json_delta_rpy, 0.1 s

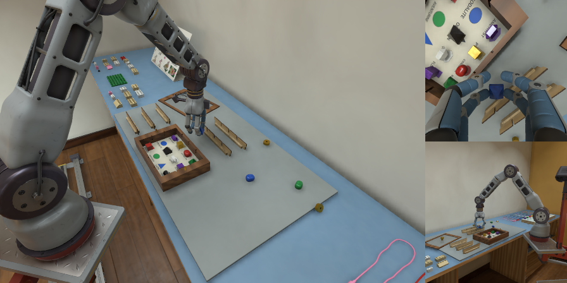R 782 -247 849, -1 2 -100, 100 -6 -1, 16, tips 18 -17 146, 18 16 145, -18 20 146, -18 -20 146. Base. Camera 53 -458 1402, 76 15 -63, 19 -98 0

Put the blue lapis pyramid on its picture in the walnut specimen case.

{"arm": {"position": {"x": -8.9, "y": 5.2, "z": 4.7}, "rotation": {"roll": -0.3, "pitch": 0.0, "yaw": -8.3}}}
